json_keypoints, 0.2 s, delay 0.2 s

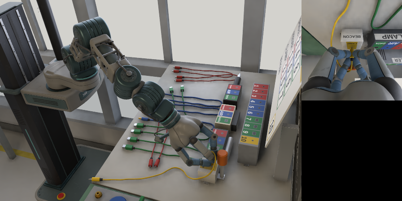R 798 -276 939, 67 1 -75, 52 71 47, 7, tips 0 -16 156, 16 0 156, 0 11 154, -10 0 154. Base. Camera 953 -899 1634, -37 72 -59, 92 38 -12
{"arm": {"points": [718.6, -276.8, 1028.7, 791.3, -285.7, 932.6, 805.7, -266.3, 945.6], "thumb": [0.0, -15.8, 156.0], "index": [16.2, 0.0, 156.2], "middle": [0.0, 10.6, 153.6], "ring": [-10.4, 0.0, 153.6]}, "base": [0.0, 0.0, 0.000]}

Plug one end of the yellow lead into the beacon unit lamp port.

{"arm": {"points": [720.1, -276.7, 1021.7, 794.5, -283.0, 927.3, 805.0, -268.9, 936.7], "thumb": [0.0, 9.2, 140.0], "index": [-20.8, 0.0, 128.2], "middle": [0.0, -19.4, 129.6], "ring": [19.6, 0.0, 129.6]}, "base": [-0.1, 0.0, 0.000]}
